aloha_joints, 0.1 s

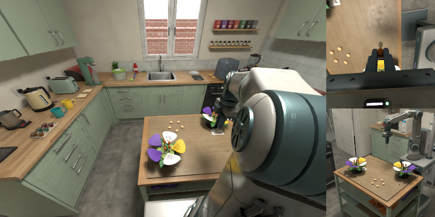R joints 47 -4 20 110 1 73 65, 386 -157 327, 1 -1 -100, -100 4 -1, 12. Torso joints 581. Base. Camera 11 145 708, 81 -5 -59, -6 -100 0
[0.815, -0.069, 0.347, 1.920, 0.019, 1.276, 1.139, 0.11, 0.581, 0.000, 0.000, 0.000]

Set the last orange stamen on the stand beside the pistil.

[0.736, -0.117, 0.421, 1.961, 0.048, 1.279, 1.281, 0.09, 0.581, 0.000, 0.000, 0.000]
